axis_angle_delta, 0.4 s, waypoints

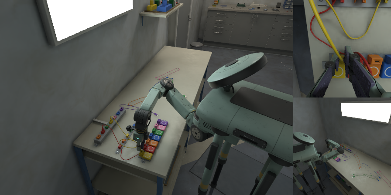R 478 272 910, 9 2 -100, 31 -95 1, 11. Base. Camera -64 833 1810, 53 -62 -57, -76 -65 -1

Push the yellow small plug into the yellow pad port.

position: -0.3 -0.1 -0.1; rotation: -0.30 0.95 0.00 5.1; gripper: 0.9
base: 0.0 0.0 0.0
